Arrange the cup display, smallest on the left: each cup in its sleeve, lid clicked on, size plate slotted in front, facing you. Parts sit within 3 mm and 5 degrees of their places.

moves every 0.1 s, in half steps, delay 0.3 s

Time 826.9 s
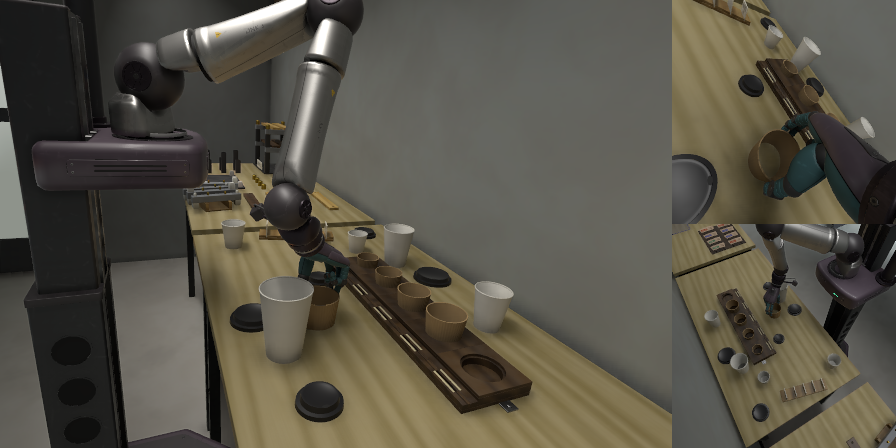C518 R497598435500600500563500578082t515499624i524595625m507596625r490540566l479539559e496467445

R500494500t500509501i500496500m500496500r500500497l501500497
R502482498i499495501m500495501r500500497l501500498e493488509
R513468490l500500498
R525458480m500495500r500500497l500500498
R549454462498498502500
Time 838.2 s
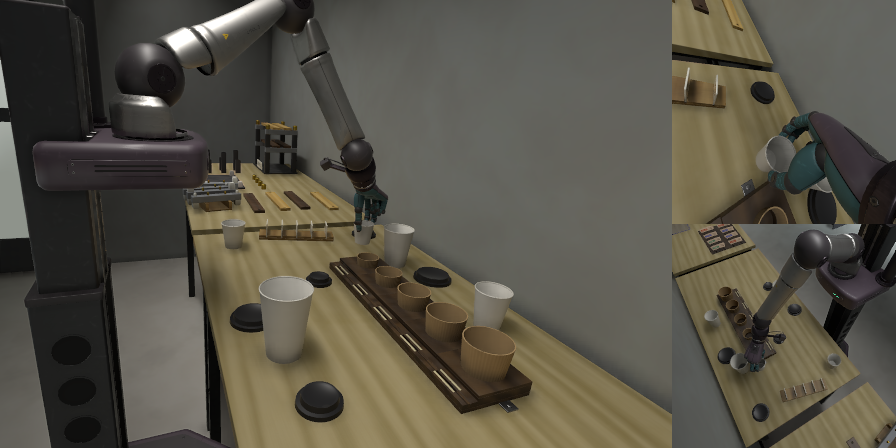C518 R526585521502600499549500587049t515514624i524579625m506578625r490540559l479540553e472458497

R506506420497496496500r500500502l500500502
R505518451t500505500i500498500
R504520475t500506500i500497500
R500516490m500498499r500500499l500500499
R499510496m500497499r500500498
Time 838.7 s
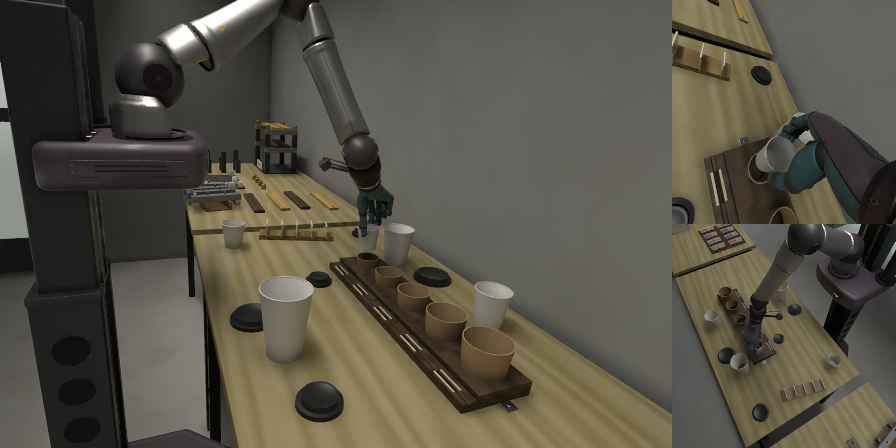C518 R527582499506600498545500589050t515513625i523579625m506578626r490541562l478540556e475453489

hold
Rt501504500m500498500
hold
Ri500498500r500500501
Rl501500501
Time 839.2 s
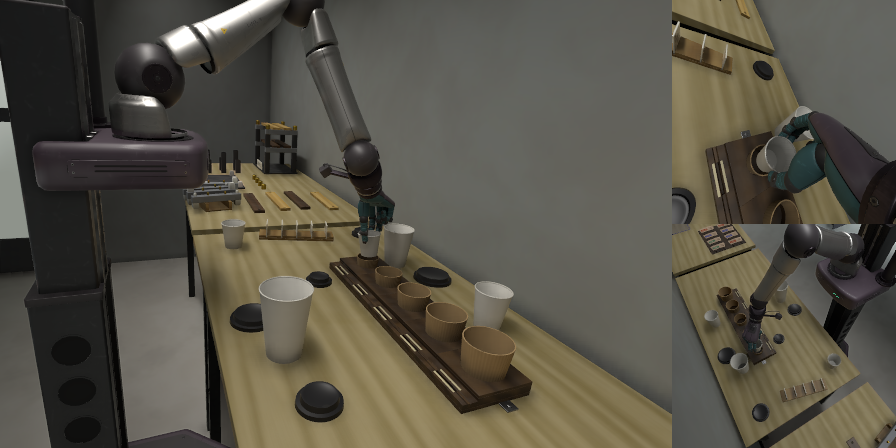C518 R527585497506600497544500590050t515514625i524579626m506578625r490541560l478540555e477455488

Rt500503500m500499500
R500504498r500500501
R498512500r500500501l500500501
R498522500t500503499
R498528500t500504499
R498532498
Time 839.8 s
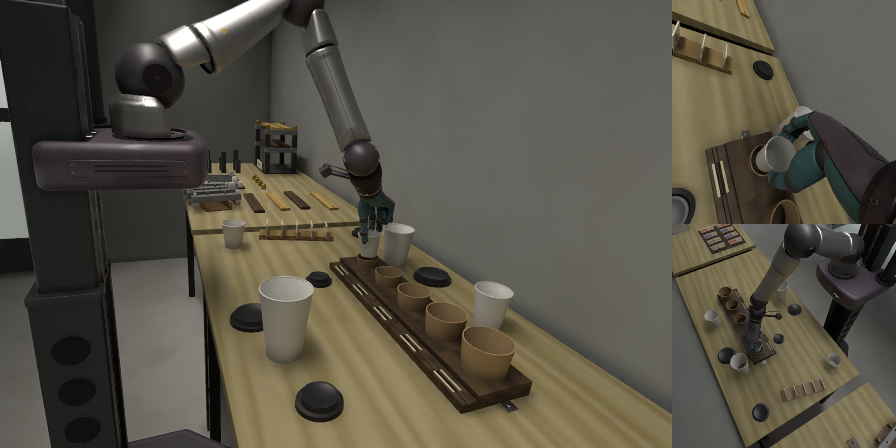C518 R528585497506600497545500590050t515513625i524579626m506578626r491541562l479540556e477456488

R500532498e512532512
R498530498t500505500m500498500
R494522501m500498499l500500499
R496514501503498504500r499500499
R502510498506498511500t500504500
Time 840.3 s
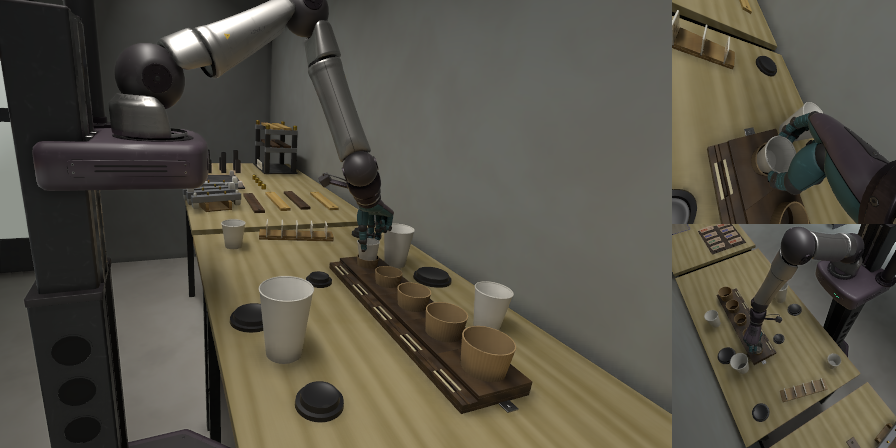C518 R528591498506600497545500590050t515513624i524579626m506578626r491541562l479540556e480460489

R507512493506500513500
R507516493506500513500t500505500i500497500
R503516493t500502500i500499500m500499500
R501510496t500501500i500501500m500500501
Rt500498500i500502500m500502500
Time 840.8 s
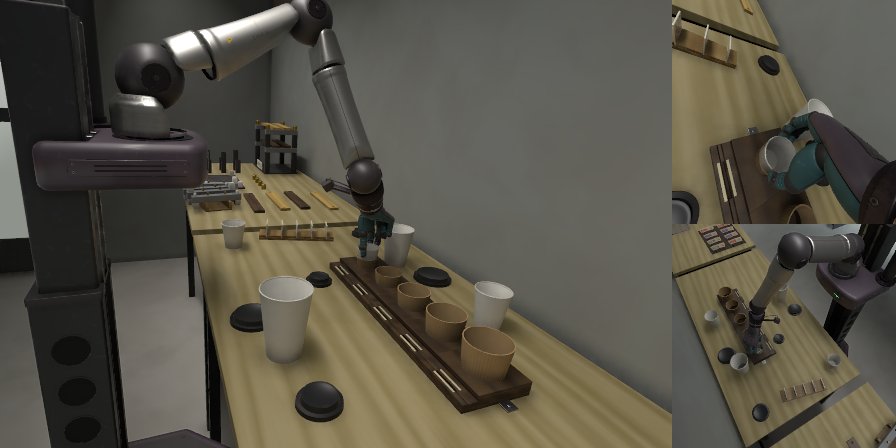C518 R528595498500600500544500590050t515513625i524579626m506578625r490541561l478540556e482464489

R500502498t500496500i500504500m500504500
Rt500489500i500511500m500512500r500500501l500500501
Rt500491500m500511500r500500502l500500502
hold
Rr500500502
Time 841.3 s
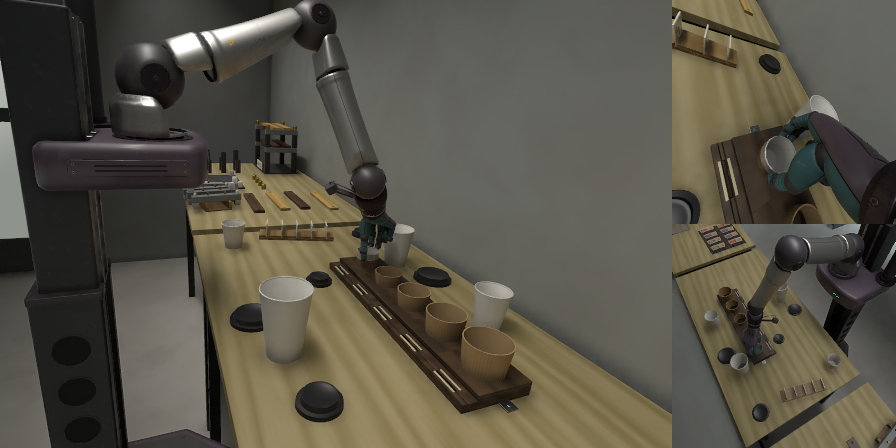C518 R528597497498600501544500590056t515511625i524582626m506581625r490541561l478540556e484467487

R500496498r500500502l501500502
R500488498r500500502
R500478498
R498464498r500499501l500499501
R492452501t500499500i500501500m500501500
R473448508
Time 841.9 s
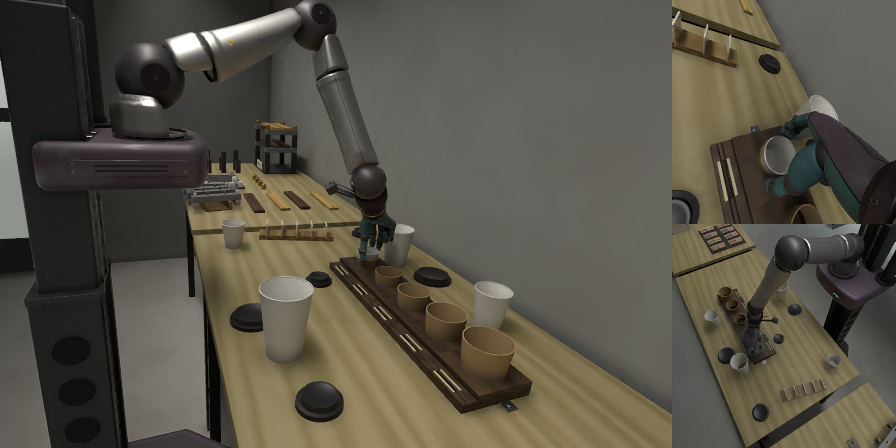C518 R528596497498600501544500590073t515503625i524591626m506591625r490541565l478540559e484466487

R448452514500498500500
R419460525500488500500l501500500
R396468532500474500500
R381474540500456500500
R373480544500442500500
